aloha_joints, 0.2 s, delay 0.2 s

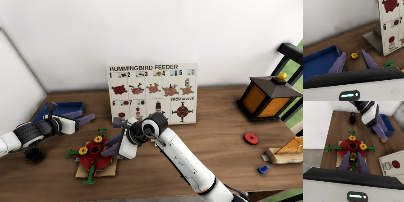R joints 21 -2 -38 97 -141 77 -35, 419 148 834, 13 70 -70, 98 -18 1, 29. L joints 45 60 -72 94 -149 19 42, 614 284 819, 77 -29 -57, -35 -94 0, 63. Torso joints 367. Base. Head -4 44. Camera 150 -7 1340, 72 -5 -69, -7 -100 0
[0.783, 1.052, -1.253, 1.634, -2.608, 0.325, 0.738, 0.49, 0.369, -0.039, -0.669, 1.694, -2.467, 1.350, -0.609, 0.22, 0.367, 0.000, 0.000, 0.000, -0.070, 0.768]

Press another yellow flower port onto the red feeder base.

[0.793, 1.048, -1.266, 1.619, -2.592, 0.315, 0.728, 0.49, 0.364, -0.060, -0.686, 1.618, -2.508, 1.329, -0.632, 0.00, 0.366, 0.000, 0.000, 0.000, -0.068, 0.768]
